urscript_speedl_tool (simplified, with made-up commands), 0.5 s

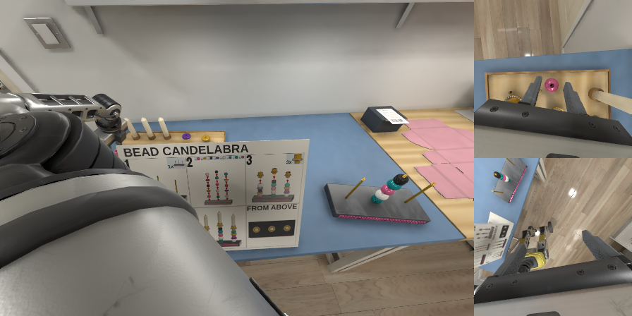R 437 -7 -76, 0 100 0, 72 0 -70, 110. L -480 463 477, -41 90 10, 23 0 97, 44. Base. Head 44 48. Camera 516, 0 74 67, 100 0 0

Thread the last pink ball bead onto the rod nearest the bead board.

right: speedl(in_tool([0.000, 0.000, 0.000, 0.00, 0.00, 0.00]), a=5)
right: rq_move(0)
left: speedl(in_tool([-0.018, 0.000, 0.036, 0.00, 0.00, 0.00]), a=5)
left: rq_move(154)
set_base([0.000, 0.000, 0.000])
set_head([0.00, 0.00])
